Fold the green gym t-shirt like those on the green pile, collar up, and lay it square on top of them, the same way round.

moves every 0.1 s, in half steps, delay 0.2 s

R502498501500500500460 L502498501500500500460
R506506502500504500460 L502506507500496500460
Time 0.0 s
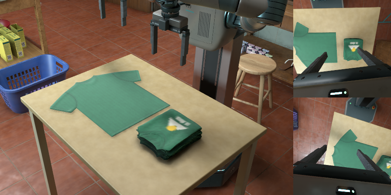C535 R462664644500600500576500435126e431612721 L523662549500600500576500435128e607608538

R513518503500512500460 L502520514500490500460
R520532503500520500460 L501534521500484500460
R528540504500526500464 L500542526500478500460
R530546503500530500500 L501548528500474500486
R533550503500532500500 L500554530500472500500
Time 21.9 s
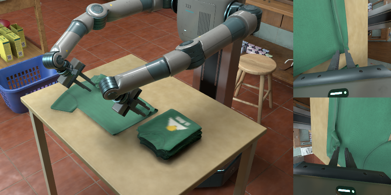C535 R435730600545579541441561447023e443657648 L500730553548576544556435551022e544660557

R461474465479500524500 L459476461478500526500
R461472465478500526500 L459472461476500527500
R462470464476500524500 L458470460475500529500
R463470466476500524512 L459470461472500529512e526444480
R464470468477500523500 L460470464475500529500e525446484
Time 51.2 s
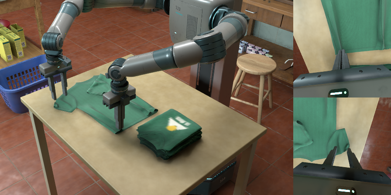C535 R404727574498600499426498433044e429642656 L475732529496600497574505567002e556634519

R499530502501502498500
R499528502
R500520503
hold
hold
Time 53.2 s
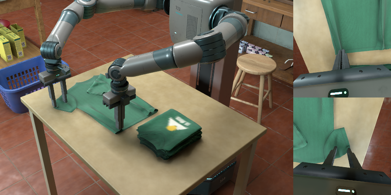C535 R404735574500600500426500433044e429647653 L475732529496600497574505567002e556634519

hold
R502504501
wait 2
R502504504
R504504505
R505506506500500500493
hold
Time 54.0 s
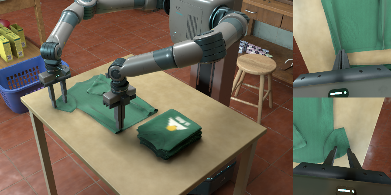C535 R404736574500600500426500433044e429648653 L475732529496600497574505567002e556634519

R507504508500500500492
R507504508
R507504508500500500494
R508506509
R507506508501500498494
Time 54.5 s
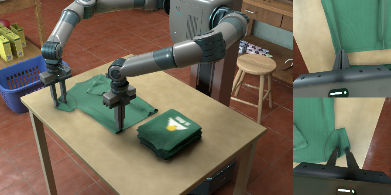C535 R404736574500600500426499433025e429647654 L475732529496600497574505567002e556634519

R508504509
R507504508501500498495
R508504509
R507506508500500500496
R508504509
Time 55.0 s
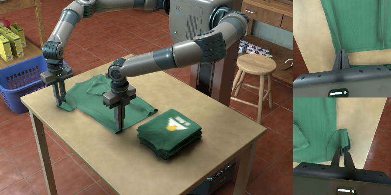C535 R405736575500600500426500433014e428647655 L475732529496600497574505567002e556634519

R508504509500500500497
R508506509
R505506509501500498495
hold
R505504506
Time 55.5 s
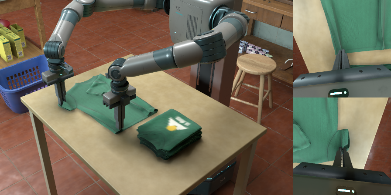C535 R406736576499600499426499433003e428646657 L475732529496600497574505567002e556634519

hold
R505506506
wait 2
R505498506 L502496501
R507490510 L502496501501500498500
R510480513500500500500 L500494503
R512468514498500503500 L500494503500500500500
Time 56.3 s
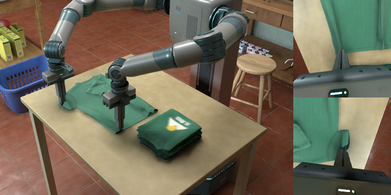C535 R407735577500600500426500433003e427646657 L475732529497600497574504567002e556634519

R515458517496500505500 L502492504498500503500
R518454519496500505500 L502490504496500505500
R521452521495500506500 L505490504495500506500
R523452523495500506500 L504490505494500505500
R526454522492500507500 L505490506494500505500
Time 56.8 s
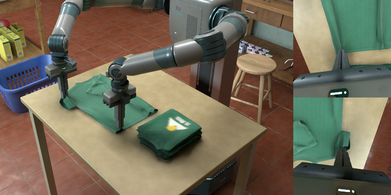C535 R410727580496600497426495433003e425639663 L475731530495600496574507567002e557633519

R529458525492500507500 L507488508494500505500
R529462528492500507500 L508490509494500508500
R529468528491500508500 L508490509493500510500
R531474529491500511500 L511492509491500511500
R532478527491500511500 L511492509490500510500
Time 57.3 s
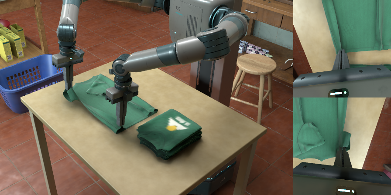C535 R416719585491599491426487433003e423631673 L476729531490599491573514567002e560631519

R534484528489500511500e498470536 L513494510489500511500
R532486530487500513500e498474536 L511494511489500511500
R532492530486500515500e498478536 L511496511487500513500
R532496530486500515500e497484533 L514496511486500515500
R531502529486500515500e496490528 L514498511485500516500
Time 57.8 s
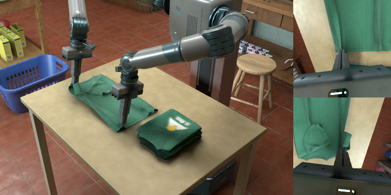C535 R421717590482597484428476435003e422625681 L478728532482597484572524565002e564628518

R531504529485500516500 L515498514485500519500
R532510530484500518500 L513498515485500519500e510498497
R532514530484500518500 L515500514483500519500
R532516527483500519500 L513500513483500519500
R532520527484500518500 L513502513483500519500
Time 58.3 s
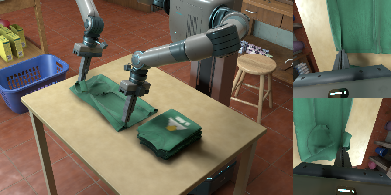C535 R428718596471592474432461438003e422623688 L481728535470592473568540562002e567627517

R532524527484500518500 L513504510484500518500
R532526527484500518500 L513506510484500518500
R530526526484500518500 L510506510484500518500
R529528525484500518500 L510506510484500518500e500544490
R527528524485500516500 L508506509485500516500e500550490
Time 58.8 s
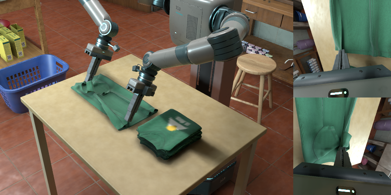C535 R434724602458583463439444445003e420629690 L483729537458582462561557555002e568631515

R526526522487500513500 L508506506486500515500e504552488
R523522520490500513500 L506504505489500511500e500546493
R519518517491500511500 L506504505491500511500e502534494
R515516514494500508500 L504502505494500508500
R511510509495500506500 L502500504495500506500
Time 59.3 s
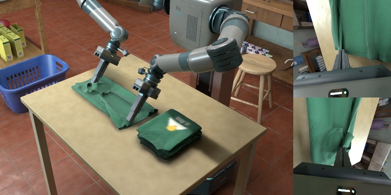C535 R439729606451576457444435449003e418638687 L485731538451575456556566551002e569640513

R506506505
Re499502494
L502500501
hold
hold
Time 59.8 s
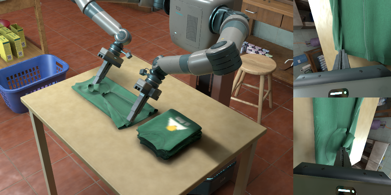C535 R440730607449574455446432450003e418640686 L485731538449573454554568549002e569642513

L502498501
R502496501498500499500
R503496502497500500500 L503498502499502502500
R506494505 L506496505
R510494507 L511496506496500502500
R513494510 L512496507496500502500
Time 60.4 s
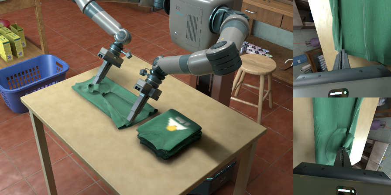C535 R440730607450573454445432451003e418641686 L485731539449573454554569549002e569642513

R513492510 L511498509498500503500
R513492510 L510498507498500503500
R510494507 L508496506498500503500
R508496506 L506496505
hold
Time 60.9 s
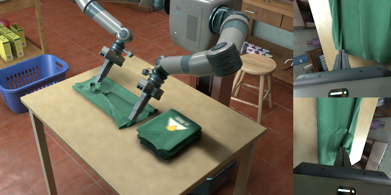C535 R442729608449573454446432451003e418641686 L487731540448571453553570548002e569643513

hold
R502498501
L502498501
hold
R502498501500500500510 L502498501500500500510
R502496501 L502496501
R503494502500500500509 L503494502500500500510
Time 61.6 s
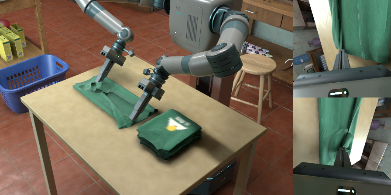C535 R443729609449573454446432451004e418641686 L487731540447571453553571547008e569643513

R505494504
R506494505 L506494505
R507496508 L508496506
R508496509 L508496509
R510498510501500498500 L508498509
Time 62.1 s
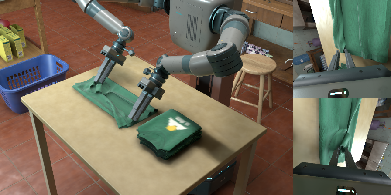C535 R443728609450573454445432451022e418640686 L488730541447571453553571547022e569643513

R511498511502500497500e502492501 L510498510502500497500
R515498514505500494500e500480503 L515498514506500495500
R519496517509500489500e504476505 L518496516510500490500
R524494521514500485500 L523496520514500485500
R526494522516500482500 L524494521516498482500
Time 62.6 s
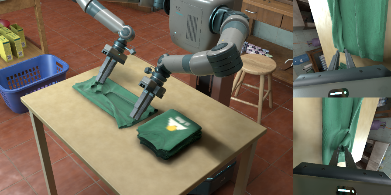C535 R445728611451575456444434450022e418638687 L490730542449573454554569549022e570642513

R523490520519500479500 L524492521519498479500
R519488517521500476500 L521486519521500476500
R511484511522500474500 L518484516524500473500e508446509
R506482505525498474500 L513478513525500471500
R497476498526500472500 L507474508526500470500
